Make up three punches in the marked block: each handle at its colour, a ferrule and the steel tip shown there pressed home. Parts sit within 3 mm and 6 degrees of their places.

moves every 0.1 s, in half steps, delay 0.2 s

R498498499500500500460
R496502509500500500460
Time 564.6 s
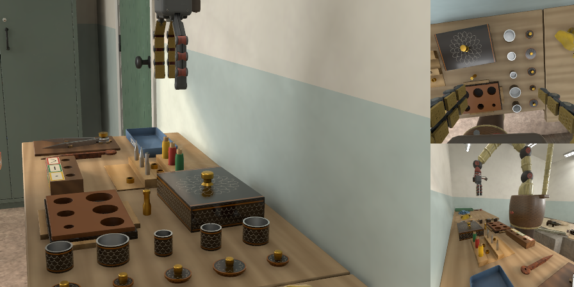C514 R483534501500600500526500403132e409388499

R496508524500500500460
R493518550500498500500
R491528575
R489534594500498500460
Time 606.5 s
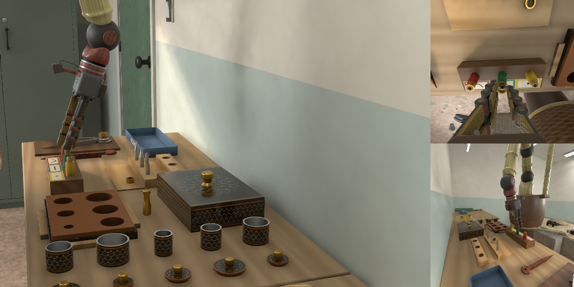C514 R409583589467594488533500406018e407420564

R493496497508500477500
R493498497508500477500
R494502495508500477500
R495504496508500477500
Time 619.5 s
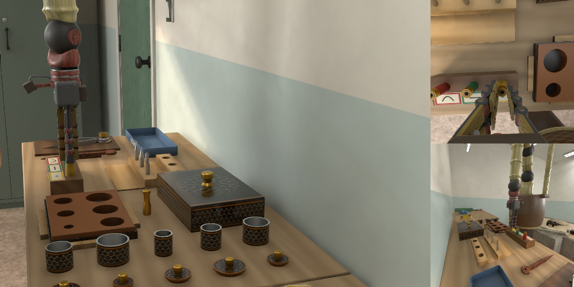C514 R414586572500600499533499406019e404413558

R499484497
R496476498
R496478498502500501500
R497486497e495496491
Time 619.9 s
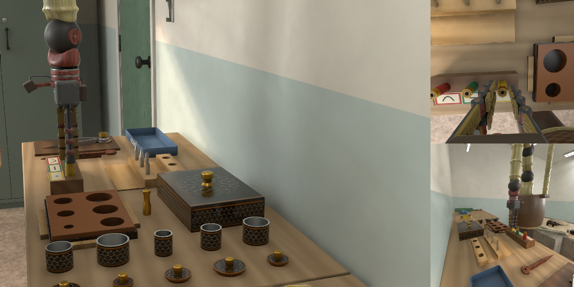C514 R415586572500600499533499406027e403412558

Re496502494
hold
hold
hold
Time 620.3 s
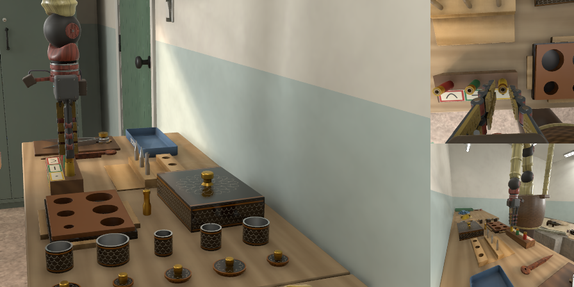C514 R414583572500600500533500406027e402410556

hold
R499498497500500500486
hold
hold
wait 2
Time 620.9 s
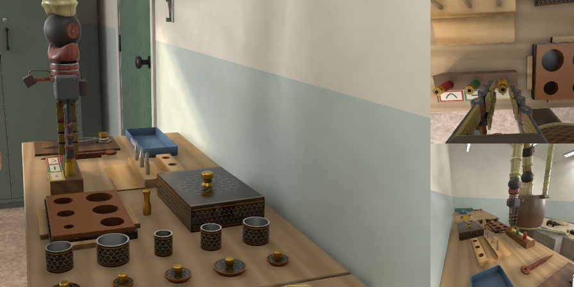C514 R414583572500600500533500406027e402410556

hold
R498498499
R498504499
R497514497
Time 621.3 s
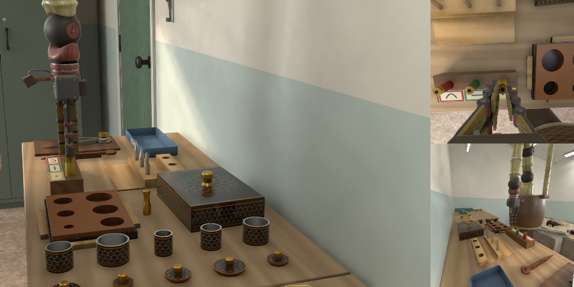C514 R414583572500600500533500406013e402410556

R494526493
R494536493
R492540492
R492542492
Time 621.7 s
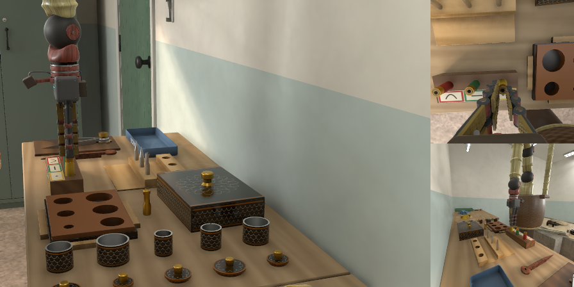C514 R414584572500600500533500406013e402411556

hold
hold
R492540492
R494532495
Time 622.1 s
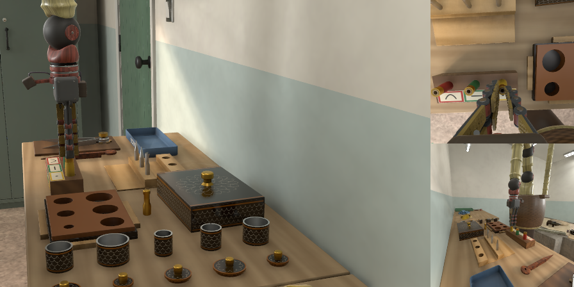C514 R414584572500600501533501406013e403412557

R495522496
R495508496
R497492497
R497486497
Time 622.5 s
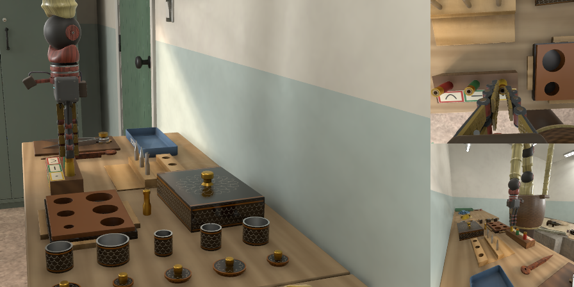C514 R414584572500600500533500406013e403412556

R497486497
hold
R497494497
hold
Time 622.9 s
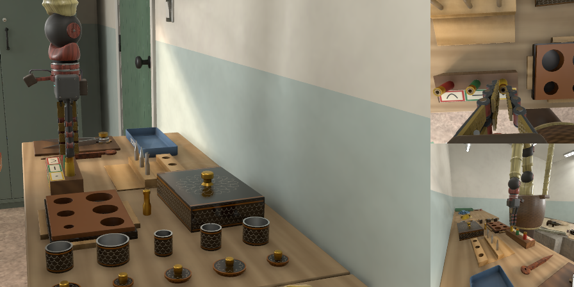C514 R415583572499600500533500406013e402410555

hold
R504498500500490500540
R508498501500480500540
R516498503500470500540
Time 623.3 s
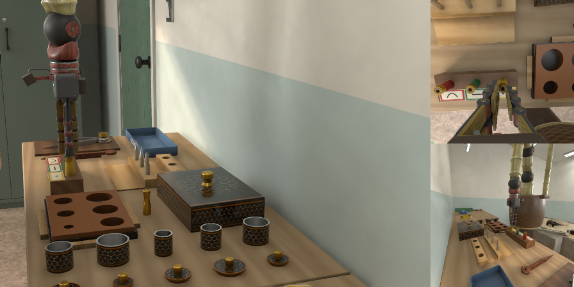C514 R414582572500600500533500406013e401410555

R522498505500464500540
R529498509501460498540
R535498511501460498539
R541498512500460500500
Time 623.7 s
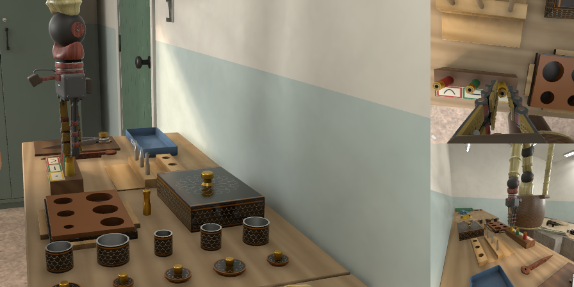C514 R417582573500600500547500412018e403410555

R546496514500460500500
R548498515500460500500
R548498515500462500500
R548498515501462498500
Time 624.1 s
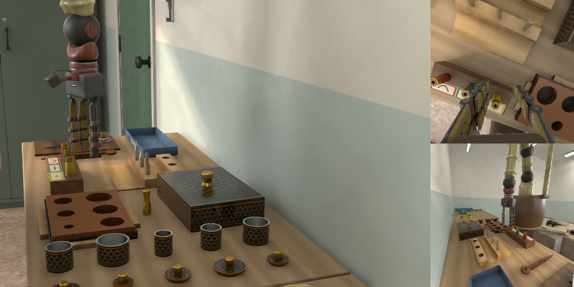C514 R426582576500600500573500431056e407412555

R548498515501460498500
R547498512500460500500
R548496515501462498500
R548498515501462498500
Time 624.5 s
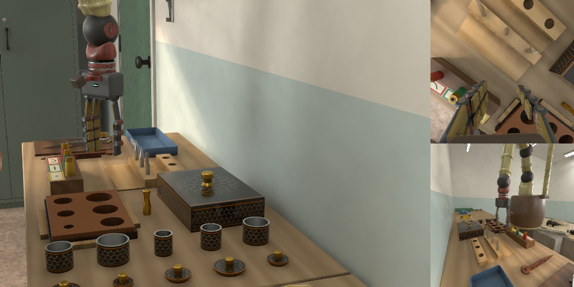C514 R436583579500600500589500454060e411414554

R548498515501460498500
R548498515500460500500
R545496516500460500500
R543498512500462500500
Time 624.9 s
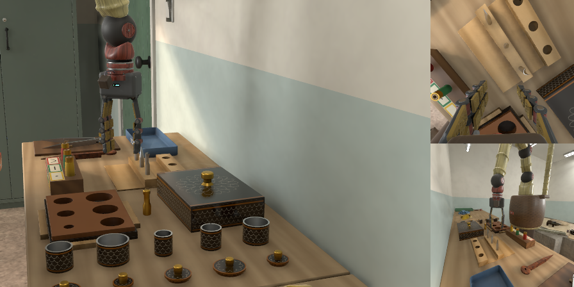C514 R446583583500600500598500480060e416416554

R538498513501462498500
R531498509501460498500
R524496506501462498500
R516496503501468498500
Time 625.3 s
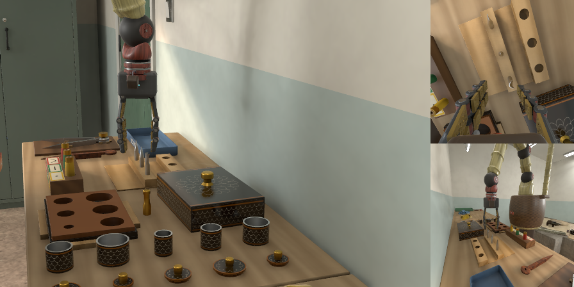C514 R455583586499600500600501508060e420419555

R511496500500474500500
hold
hold
R498498499501500498500
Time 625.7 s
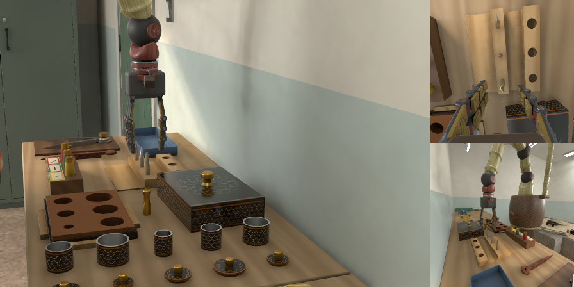C514 R459583587500600500595500531060e421420555

hold
hold
R499518497502500501460
R499540497502500501460
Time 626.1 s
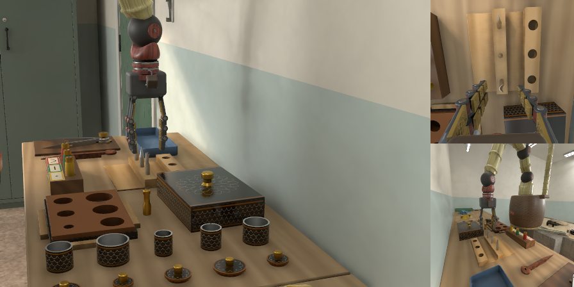C514 R459583588500600500594500533060e421421555

R497562497500500500460
R498564499
R498550499
R498528499500500500460
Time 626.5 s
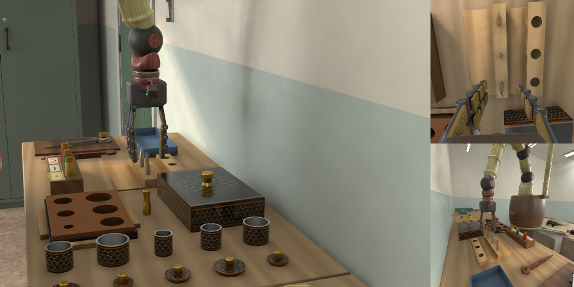C514 R459591588500600500594500533060e424427557

R499508497501500498460
R497500497500500500460
hold
R499496497
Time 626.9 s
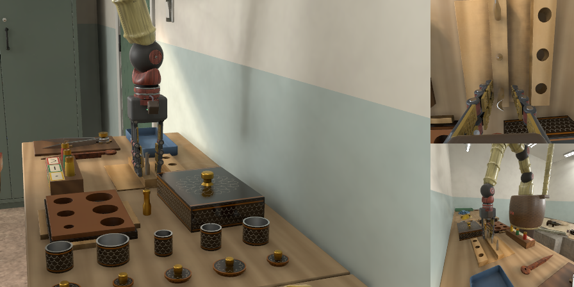C514 R459599588500600499594500534032e426433559

hold
R499494497
R499484497
R498468499
